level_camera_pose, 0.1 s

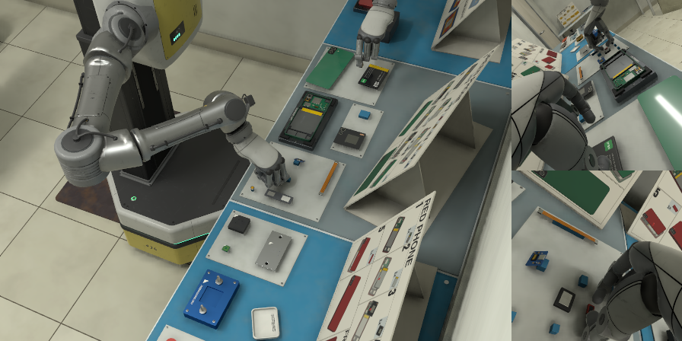R -52 1284 1006, 4 100 -3, 77 -5 -63, 2, tips 17 37 123, 20 64 125, 7 47 78, -11 44 69. L 209 1229 1361, -9 98 -19, 41 21 89, 28, tips 15 -20 122, 17 -82 124, 7 -47 81, -11 -43 72. Camera 1292, -5 78 63, 100 7 0
R487821502504600497577495437002t500500500i500500500m500500500r500500500 L552807590491598481541521589028t500500500i500500500m500500500r500500500

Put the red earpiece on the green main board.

R487821501499600501577502437005t500497501r500500499 L552807590492598481541521589028t501500500
